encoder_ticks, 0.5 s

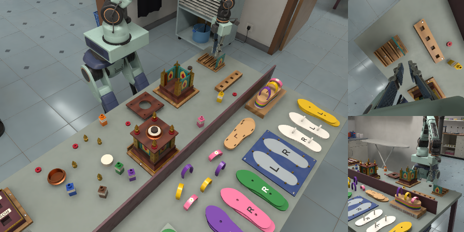R joints -41 36 4 93 -3 51 -26, 416 366 923, -1 0 -100, 95 -32 0, 19. Torso joints 353. Base. Camera 1030 -713 1746, -41 52 -75, 73 68 6
1584,2462,2089,3106,2018,2629,1754,19,353,0,0,2048

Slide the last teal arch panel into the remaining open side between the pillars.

1574,2548,2138,2984,1974,2667,1623,19,354,0,0,2048
